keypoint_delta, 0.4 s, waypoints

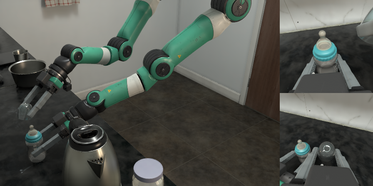R -362 516 821, -54 56 -63, -76 0 65, 45. L -328 601 740, -78 42 -46, -51 0 86, 50. Base. Camera 646, 0 48 88, 100 -1 0

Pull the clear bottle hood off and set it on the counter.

R474567516503542540526541529 L501501500509500485491501515
